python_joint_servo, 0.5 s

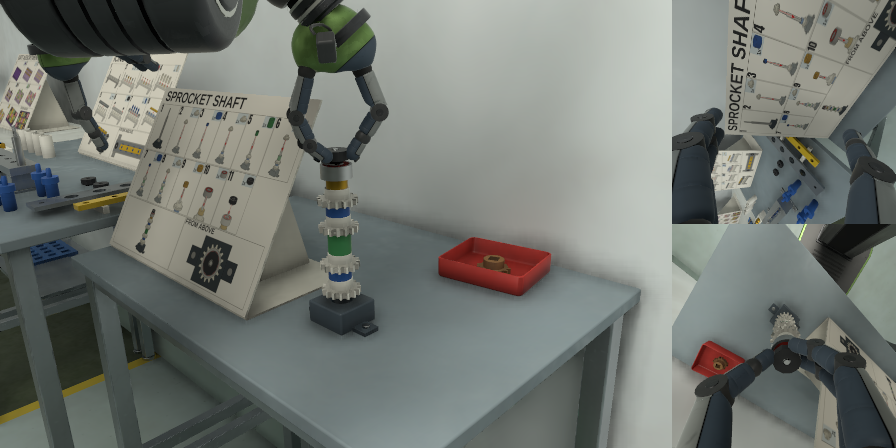R joints -25 -16 121 -40 -99 -103, 363 -168 222, 0 0 -100, -49 87 0, 18, tips 0 -18 144, 12 13 145, -12 22 147. L joints 0 -24 132 0 -104 0, 402 220 264, 69 0 -72, -72 0 -69, 126, tips 0 75 145, 12 -74 147, -12 -74 147. Torso joints 821. Base. Camera -205 -493 350, 82 48 -32, 49 -87 -4
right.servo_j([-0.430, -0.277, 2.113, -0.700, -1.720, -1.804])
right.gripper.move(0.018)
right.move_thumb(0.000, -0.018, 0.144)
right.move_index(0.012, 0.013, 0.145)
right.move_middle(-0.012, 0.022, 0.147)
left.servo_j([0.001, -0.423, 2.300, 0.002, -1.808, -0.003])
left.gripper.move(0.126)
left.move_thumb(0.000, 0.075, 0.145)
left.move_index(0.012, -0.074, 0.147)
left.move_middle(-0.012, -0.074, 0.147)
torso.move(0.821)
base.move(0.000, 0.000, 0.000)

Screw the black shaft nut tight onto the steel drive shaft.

right.servo_j([-0.433, -0.232, 2.076, -0.727, -1.839, -1.676])
right.gripper.move(0.000)
right.move_thumb(0.000, 0.009, 0.131)
right.move_index(0.012, -0.001, 0.138)
right.move_middle(-0.012, -0.004, 0.137)
left.servo_j([0.002, -0.419, 2.296, 0.003, -1.810, -0.004])
